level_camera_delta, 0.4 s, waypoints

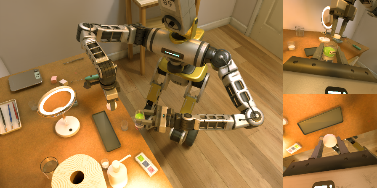R -135 818 672, 0 100 0, -35 -1 94, 44. L -10 841 619, -99 0 15, 15 0 99, 40. Base. Camera 1706, 0 75 67, 100 0 0

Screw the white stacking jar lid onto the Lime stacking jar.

R534464486500465500490 L500500500500500500490
